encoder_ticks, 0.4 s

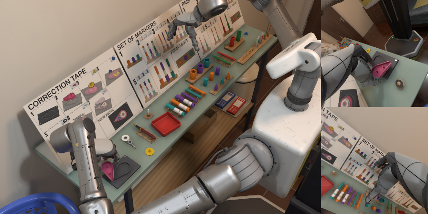R joints 90 59 -48 111 -104 100 -112, 549 -123 303, 0 0 -100, 100 0 0, 104, tips 9 -10 133, 25 112 135, 7 113 135, -11 113 131. L joints 33 65 -20 106 113 -97 -75, 517 350 45, 3 -4 -100, 45 89 -2, 26, tips 14 -20 134, 16 -76 136, 7 -48 71, -11 -45 64. Torso joints 593. Base. Camera -103 799 1123, 44 -53 -72, -77 -64 0
3073,2721,1498,3316,861,3188,768,104,9,-10,133,25,112,135,7,113,135,-11,113,131,2429,2792,1826,3257,3336,940,1199,26,14,-20,134,16,-76,136,7,-48,71,-11,-45,64,593,0,0,2048

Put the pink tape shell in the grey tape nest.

3073,2722,1498,3316,861,3187,769,104,9,-10,133,25,112,135,7,113,135,-11,113,131,2616,2816,1568,3264,3419,855,898,10,13,-27,133,17,-70,134,7,-48,71,-11,-44,64,594,0,0,2048
